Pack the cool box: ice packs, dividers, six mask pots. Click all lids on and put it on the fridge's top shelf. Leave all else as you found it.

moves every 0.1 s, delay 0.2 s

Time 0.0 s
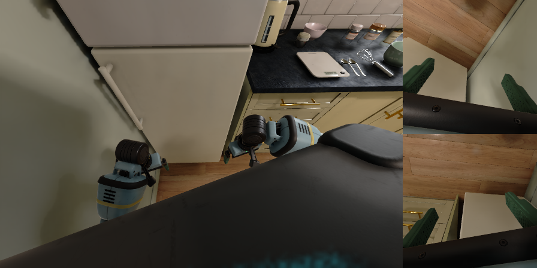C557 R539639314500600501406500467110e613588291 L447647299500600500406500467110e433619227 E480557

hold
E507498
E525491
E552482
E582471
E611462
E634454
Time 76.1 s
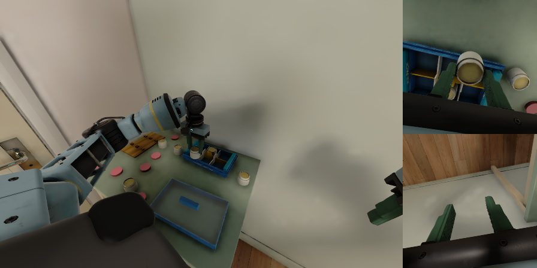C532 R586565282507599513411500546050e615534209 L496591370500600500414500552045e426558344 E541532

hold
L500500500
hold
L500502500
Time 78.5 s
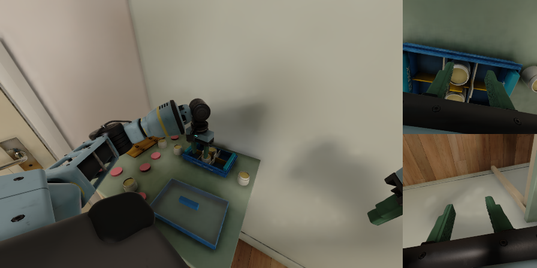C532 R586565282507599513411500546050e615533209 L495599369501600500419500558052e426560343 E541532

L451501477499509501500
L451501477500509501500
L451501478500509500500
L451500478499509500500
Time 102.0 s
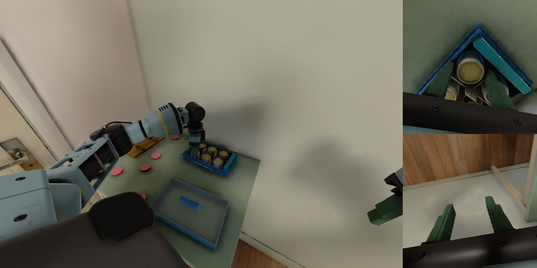C532 R586565282507599513411500546050e615534209 L493606383500600500504500600052e426561343 E541532

L499490500
L493483501500499499500
L483480502500499498500
L467486503500499497500
L454495503500499497508
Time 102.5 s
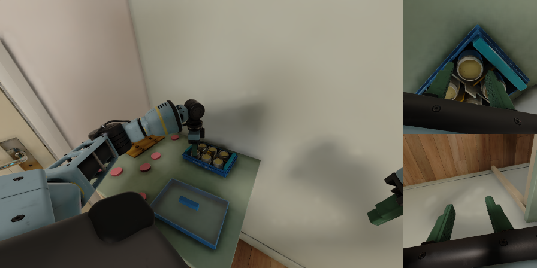C532 R586565282507599513411500546050e615534209 L491602383501600500503500600052e425560343 E541532

L448500504500499496500
L448500504499499496500
L448499504499499496500
L449500503500499496500
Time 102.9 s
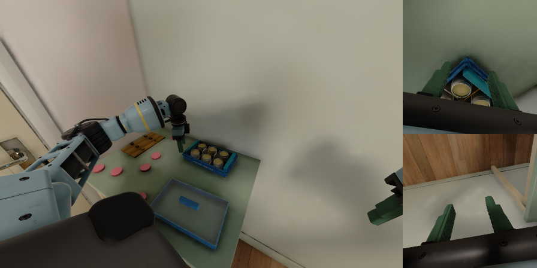C532 R586565282507599513411500546050e615534209 L473599384506600500502500600060e409557338 E541532

L449503503500499496500
L452507503500499496500
L466517503500499497500
L483525502
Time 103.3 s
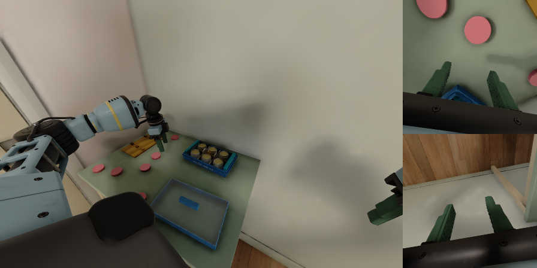C532 R586565282507599513411500546050e615534209 L451599386512599500500500600060e392551329 E541532

L495518501
L499506500
hold
hold
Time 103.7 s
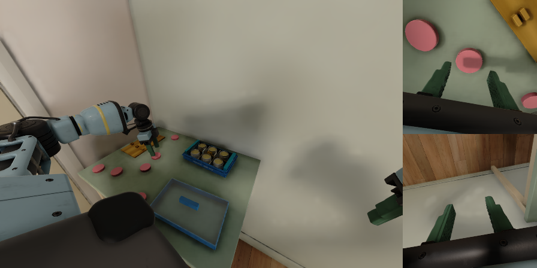C532 R586565282507599513411500546050e615534209 L441607387515599500499500600060e387548324 E541532

L501509499
L502518498
L502520498
L501516499
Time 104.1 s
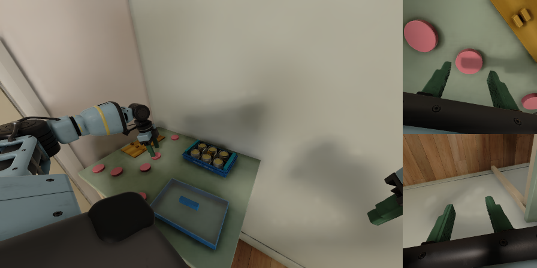C532 R586565282507599513411500546050e615534209 L441609386515599500499500600060e387548324 E541532

L500509500
L500503500
hold
L500502500500500500460
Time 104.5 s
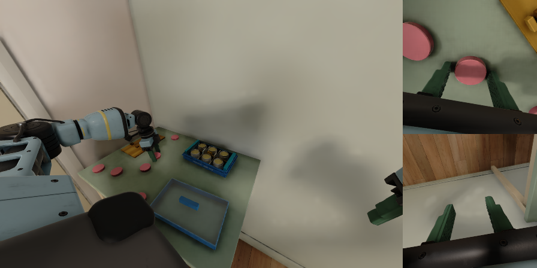C532 R586565282507599513411500546050e615534209 L442615386515599500499500600060e387549325 E541532

L500502500500500500460
L500502500500500500460
L500502501500500500460
L500499501500500500490
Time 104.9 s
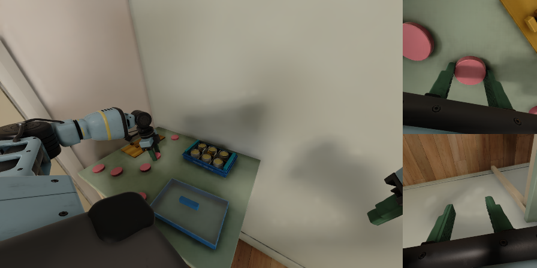C532 R586565282507599513411500546050e615534209 L442615386515599500499500600047e387549325 E541532

L500486501500500500490
L502471500500500500490
L512462499
L524463498
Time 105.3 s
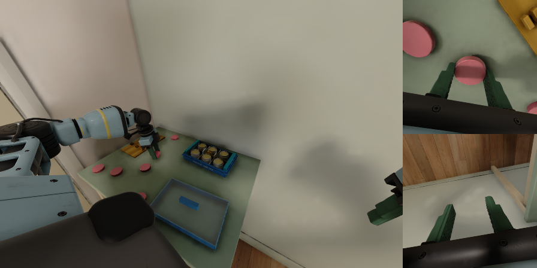C532 R586565282507599513411500546050e615534209 L442611386515599500499500600047e387549324 E541532

L539478497e518508515
L550493496500501500500e525510519
L555500495
L555502495
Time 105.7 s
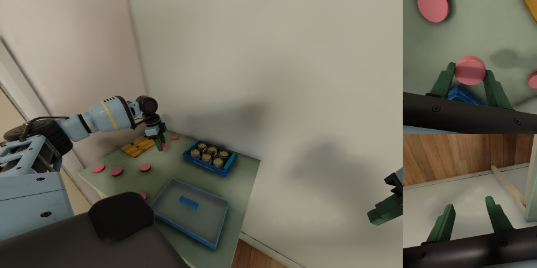C532 R586565282507599513411500546050e615534209 L455599385515599500499500600047e391550328 E541532

L554502495500501499500
L554501495
L554501495
L555501495500501500500
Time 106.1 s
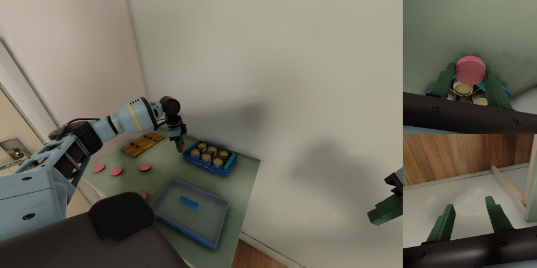C532 R586565282507599513411500546050e615534209 L478599382515599500501500600047e406556337 E541532

L554501495
L554501496
L554501495500501500500e547501507
L554501495e547498504
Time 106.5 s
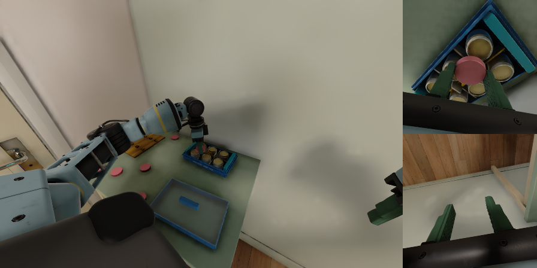C532 R586565282507599513411500546050e615533209 L502599380515599499502500600047e425560343 E541532

L547500496
L538500497
L521501498
L507500499
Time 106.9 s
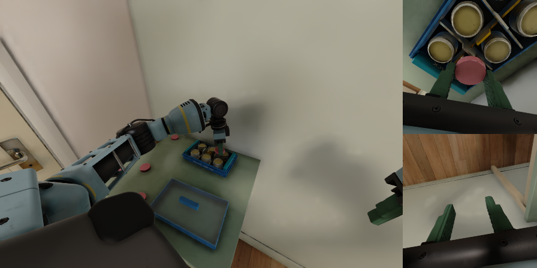C532 R586565282507599513411500546050e615533209 L524599378514599499503501600047e446560345 E541532

L500500500500501499500
hold
hold
L501506502
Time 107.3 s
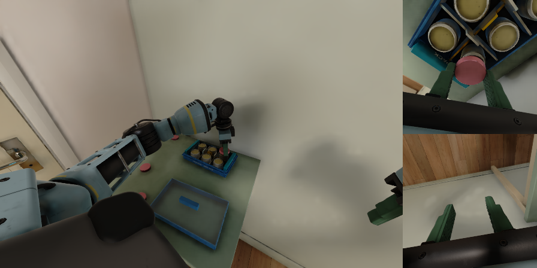C532 R586565282507599513411500546050e615533209 L528599378515599499504500600047e451560345 E541532

L501511504
L501513503501500500500
L501512501
L500512500
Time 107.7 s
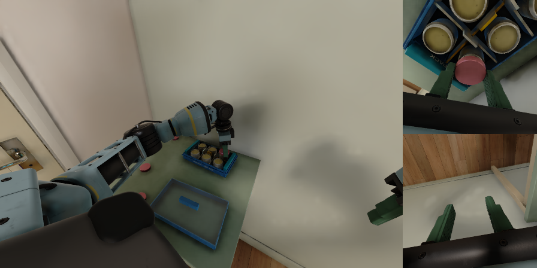C532 R586565282507599513411500546050e615533209 L528602379515599499504500600047e451561345 E541532

L500516500
L501515501
L501519500
L501520501
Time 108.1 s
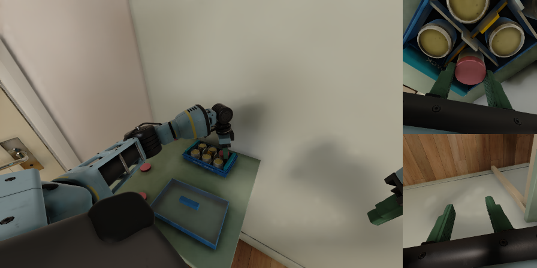C532 R586565282507599514411500546050e615534209 L529605379516599500504499600047e451563345 E541532

L501519500
L500511500
L500503500
L500496500
